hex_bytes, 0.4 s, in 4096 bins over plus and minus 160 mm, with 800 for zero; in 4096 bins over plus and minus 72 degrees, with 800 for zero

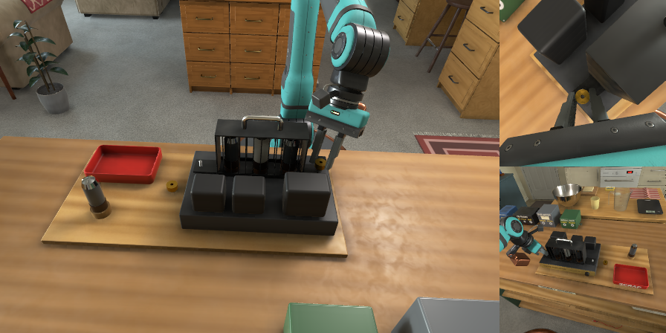R 161 459 524, -21 92 -33, -84 0 55, 24. Base. Camera 547, 1 68 74, 100 -2 0

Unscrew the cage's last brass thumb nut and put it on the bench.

8127F67C6800800800FF9800800800
